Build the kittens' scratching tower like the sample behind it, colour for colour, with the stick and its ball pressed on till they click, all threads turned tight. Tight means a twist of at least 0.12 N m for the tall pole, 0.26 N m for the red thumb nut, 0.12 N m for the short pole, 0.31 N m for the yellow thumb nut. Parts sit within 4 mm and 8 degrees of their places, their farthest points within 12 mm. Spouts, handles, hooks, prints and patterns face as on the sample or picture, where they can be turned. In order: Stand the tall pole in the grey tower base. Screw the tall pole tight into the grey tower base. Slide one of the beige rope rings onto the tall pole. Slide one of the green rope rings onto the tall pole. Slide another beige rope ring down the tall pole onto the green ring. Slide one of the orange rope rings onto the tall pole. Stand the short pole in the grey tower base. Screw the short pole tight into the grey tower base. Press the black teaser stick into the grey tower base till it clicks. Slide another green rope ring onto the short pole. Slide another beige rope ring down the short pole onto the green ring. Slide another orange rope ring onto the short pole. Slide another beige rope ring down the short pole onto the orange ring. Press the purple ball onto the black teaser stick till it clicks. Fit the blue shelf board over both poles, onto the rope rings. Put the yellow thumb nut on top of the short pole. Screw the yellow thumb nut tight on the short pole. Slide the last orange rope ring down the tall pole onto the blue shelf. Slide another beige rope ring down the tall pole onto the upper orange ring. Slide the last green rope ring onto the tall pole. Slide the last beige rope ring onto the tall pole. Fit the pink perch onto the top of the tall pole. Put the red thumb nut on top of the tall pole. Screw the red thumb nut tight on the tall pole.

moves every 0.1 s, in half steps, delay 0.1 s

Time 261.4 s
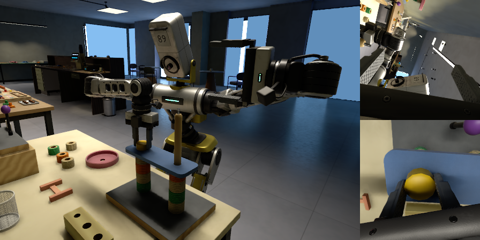C515 R466577440500600500586500449045e411530486 L516504383414498552494401487110e574520424

R498502499500614500500
R498502499497614501500e501480506
R498502499497614501500
R498502499500614500500
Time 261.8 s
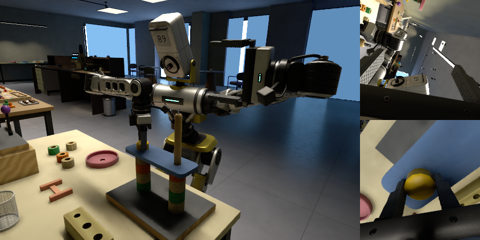C515 R466577440500600500520500402045e411526486 L516504383414498552494401487110e574520424

R498502499498612499500
R498502499497612501500
R498502499499612502500e505474508
R498502499499612502500
